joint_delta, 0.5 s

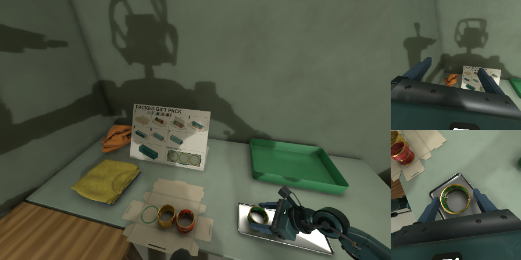R joints -24 52 -3 118 -110 44 -37, 361 -259 40, 46 52 -72, 75 -66 0, 80. L joints 48 65 32 118 -103 92 1, 376 433 629, 98 -14 -12, -16 -96 -21, 110. Torso joints 432. Base. Head -5 34. Camera 117 -7 598, 82 -7 -57, -8 -100 0

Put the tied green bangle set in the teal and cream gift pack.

R503496494495497499498483 B500500500
